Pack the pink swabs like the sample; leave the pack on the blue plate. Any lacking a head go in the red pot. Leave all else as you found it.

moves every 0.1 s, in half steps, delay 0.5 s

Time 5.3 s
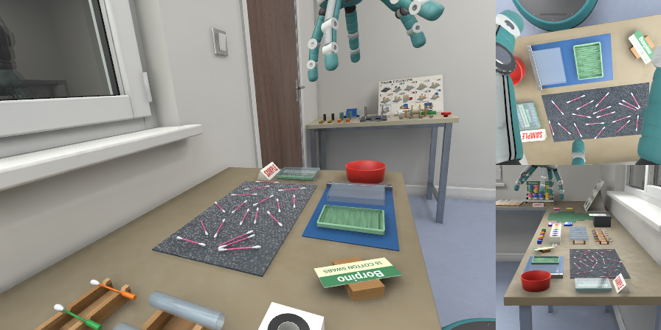C515 R551491363517598492402517497157t500413647i611464631m551570647r449570647l389464631e621369356

R411572559507504515500t500505500m493491500r507491500
R424562548505504512500t500506500m493491500r507491500
R447542534505504510500t500507500m493491500r507491500
R470522520503502508500t500508500m493491500r507491500
R489506507t500508500m493491500r507491500
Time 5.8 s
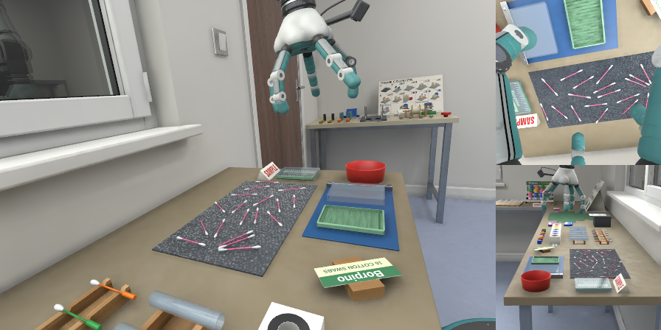C515 R528510376507600496400508502127t500427647i612464630m542557647r458557647l388464630e598380363

R500500502t500508500m493491500r507491500
Rt500508500m493490498r507490498
Rt500508500m493490494r507490494
Rt500509500m493490490r507490490
Rt500510500m494491488r506491488
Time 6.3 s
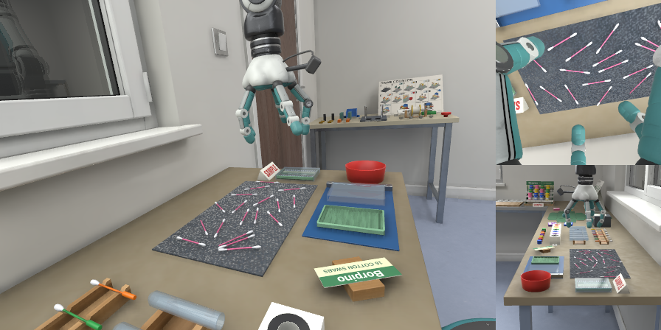C515 R514520384501600499400501504101t500436647i612464630m533545647r467545647l388464630e588389367

R506496500t500511496m498497494r502497494
Rt500512492m498497495r502497495
R504496500t500512489
Rt500510489
Rt500507497m498497498r502497498
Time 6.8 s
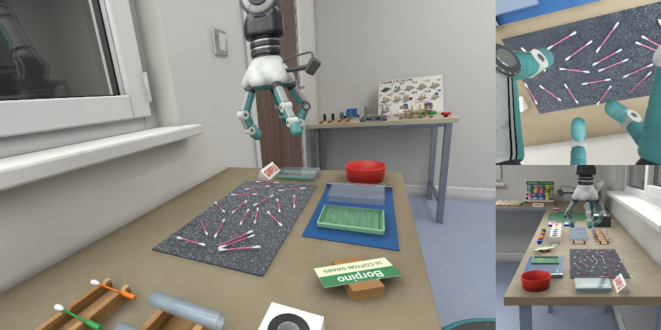C515 R514520384500600499400500504064t500451647i612464630m521529638r479529638l388464630e588389367

Rt500498502m499499500r501499500
Rt500500499
R502504500t500502497m499498499r501498499e498508500
R502516500t500508495i498501502m496495497r504495497l502501502e498520500
R502530500t500501498i501500499m500501500r500501500l499500499e498534500
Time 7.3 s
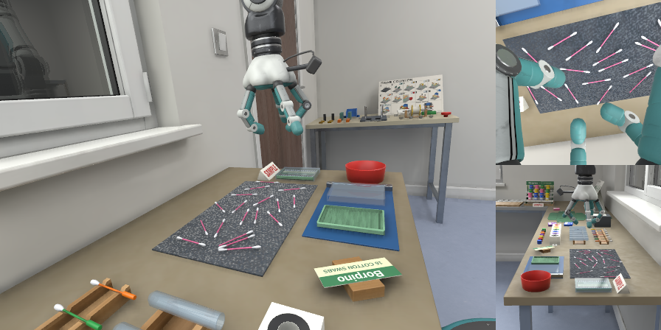C515 R515520384500600499400500504048t500468634i612464630m519526633r481526633l388464630e588389367

R502542502e496544500
R502550502e494548502
R502546500i502499498l498499498e496544500
R504538500e498540500
R504534500e500538500
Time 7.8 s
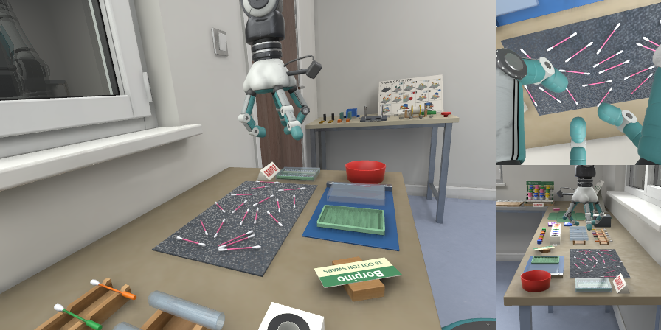C515 R514524384500600499400500504040t500471632i611464631m516522631r484522631l389464631e588393367

R502534500e500540500
R502536500e500542500
R502540500e498542500
R502538500e498540500
R502534500e500538500
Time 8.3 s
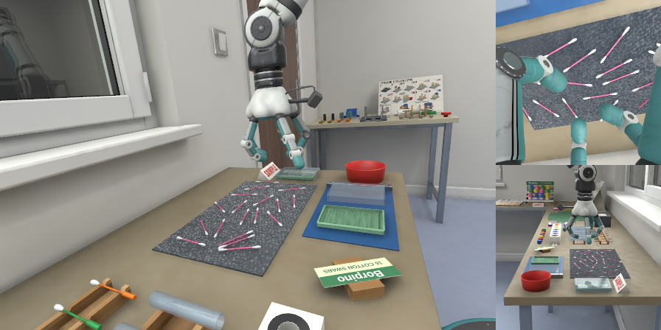C515 R515537385500600499400500504047t500468632i613463629m518525632r482525632l387463629e587405367

R504532500e502538498
R504526500e504536498
R502512500e504524498
hold
hold
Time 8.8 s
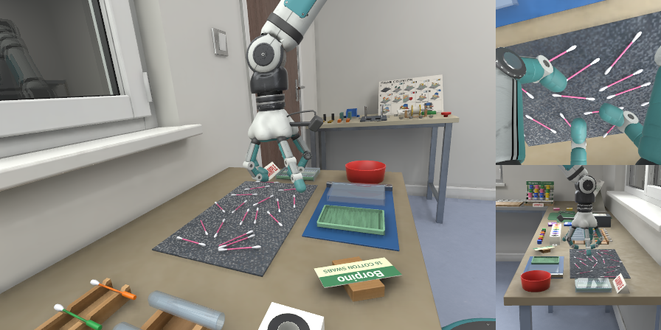C515 R514548384500600499400500504047t500468632i613463629m518525632r482525632l387463629e587416367

hold
hold
R502500500
R502502500t500503500m498497500r502497500
R502506502t500507500m496494500r504494500
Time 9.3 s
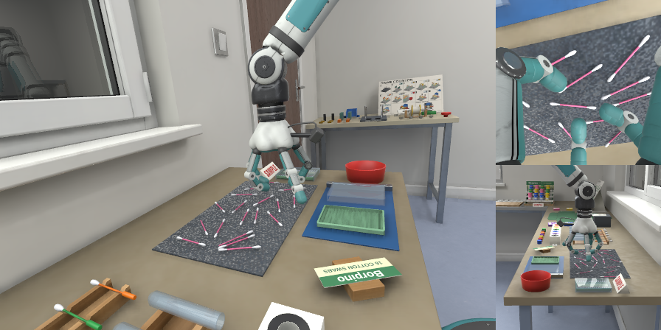C515 R514551384500600499400500504047t500468632i613463629m518525632r482525632l387463629e589421367

R502512502t500510500m494491500r506491500
R500516500t500509500m493490500r507490500
R500516500502500500500t500509500m494491500r506491500
R500512500t500504500m497496500r503496500
R500510500t500504500m498497500r502497500
R500508502t500500499m499499499r501499499
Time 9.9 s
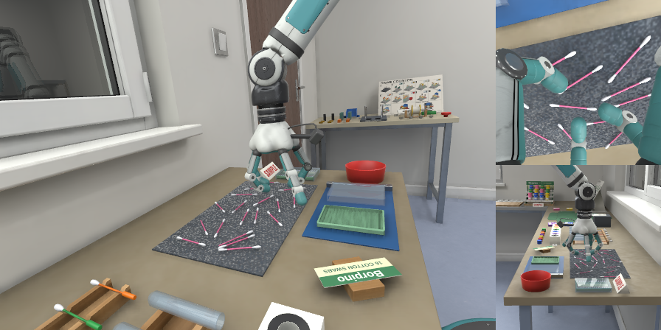C515 R514553385500600499400500504039t500473633i613463629m516522633r484522633l387463629e587422367

R500514502t500505497i498501502m497495497r503495497l502501502
R502520500t500502500i499500500m499499500r501499500l501500500
R502516500t500503498i499500501m498497498r502497498l501500501
Rt500506496i497501503m496495496r504495496l503501503
Rt500499500i501500499m500500501r500500501l499500499
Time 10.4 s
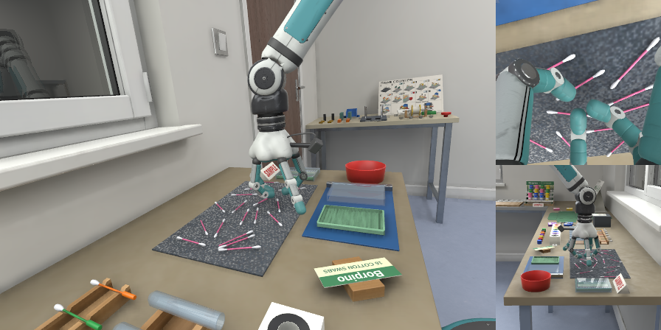C515 R514557385500600500400500504017t500483633i613463629m510513633r490513633l387463629e585424367

Rt500499503m501502502r499502502l499500499
hold
R502502498i504499496r499502501l496499496
R502504498500502502500i504499496
R502506500
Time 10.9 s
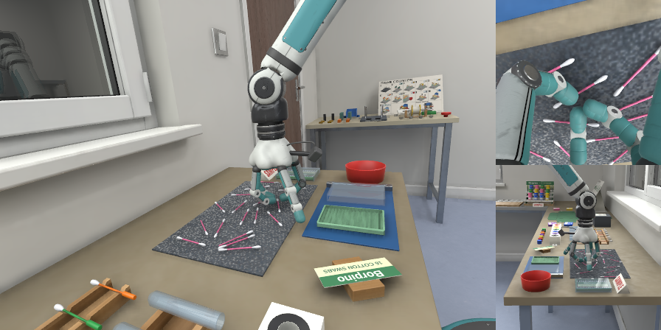C515 R513561385500600500400500504007t500488629i611464631m507508630r493509630l389464631e584426368

R504506500
R502506500
R502504500
R502502500
R504502500
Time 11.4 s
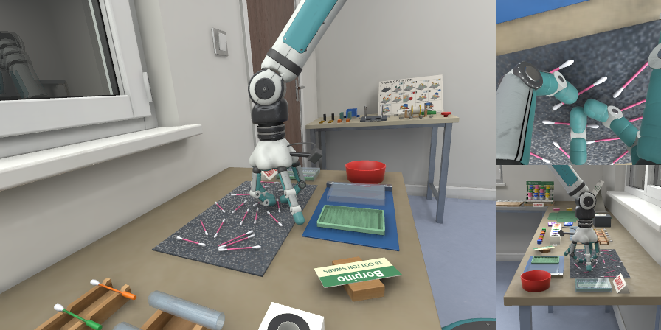C515 R514561384500600500400500505012t500486633i610465632m508511632r492511633l389464631e583426368

R502504500
R502504500
R502498500
hold
hold
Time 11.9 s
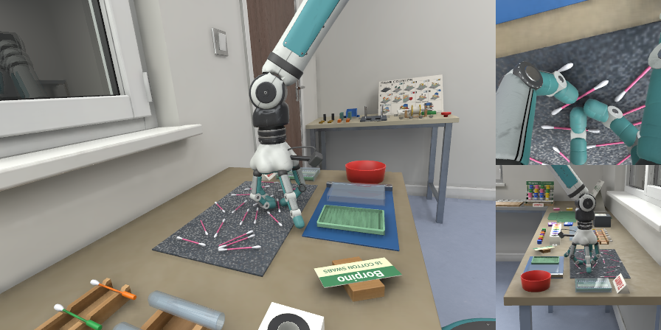C515 R514563384499600500400499505012t500486633i610465632m508511633r492512633l389464631e583427368

hold
Rt500499500
hold
Rt500501500i503499497m500499500r501499500l498499498
Rt500505500m498496500r503497500
Rm497496500r503496500
Rt500505500m497496500r503496500
Rt500505500m496496500r503496500
Rt500505500m496496501r504496501
Rt500504500m495496501r505495501
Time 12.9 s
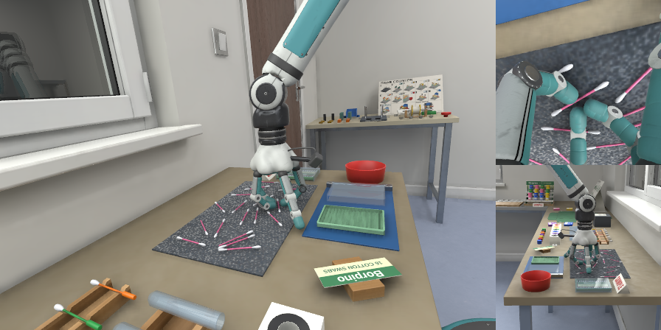C515 R514563384499600500400499505010t500487632i610465632m508510633r492511633l389464631e583427368

R504494500t500500499m498500498r502499498
R506488500i502499498l500500499
R515472491502504500500
R532456478502508502500t500502499m497499498r503499498
R560458457504514506500i501499498l498499498
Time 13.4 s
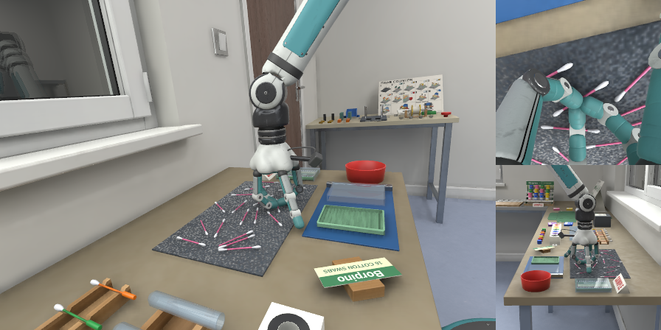C515 R513563385499600500400499505000t500493634i610465632m506505635r494506635l389464631e583427368

R589470439505522508500
R604484426507528509500l497499497
R609494422509530509500
R604500426507528509500i504499497
R596504431507526507500
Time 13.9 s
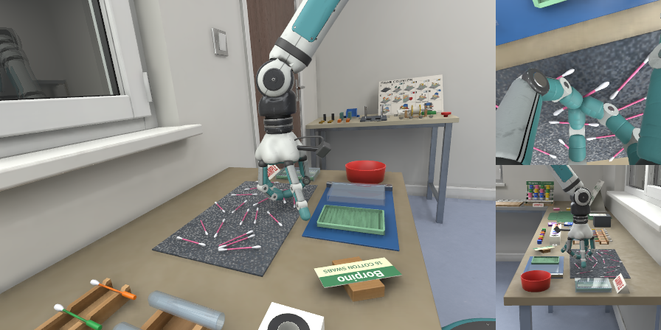C515 R521556379497600502401497511000t500493633i609464633m507506633r493506634l392465634e591418364

R579512444506522504500
R557518460504516502500
R534516479502510502500
R515508493
hold
